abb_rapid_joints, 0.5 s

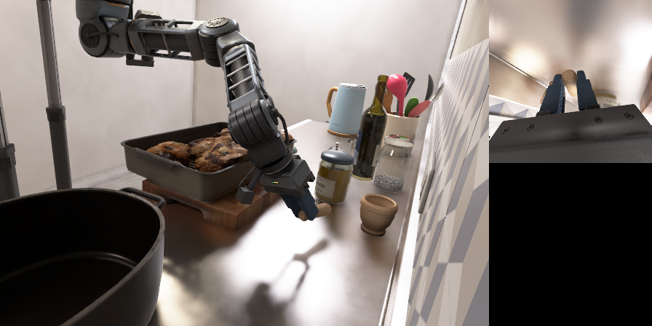R joints 36 94 118 65 110 78 40, 742 -592 59, 59 4 -81, -43 86 -27, 23. Torso joints 379. Camera 447 -1121 360, 27 90 -33, 96 -26 8
MoveAbsJ [36.2,94.3,118.0,65.0,109.9,77.7,40.2], vmax, fine, tool0;
g_MoveTo 23.1;
Set_torso [379.5];

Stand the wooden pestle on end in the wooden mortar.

MoveAbsJ [18.5,95.9,104.2,77.5,111.1,62.0,12.0], vmax, fine, tool0;
g_MoveTo 20.8;
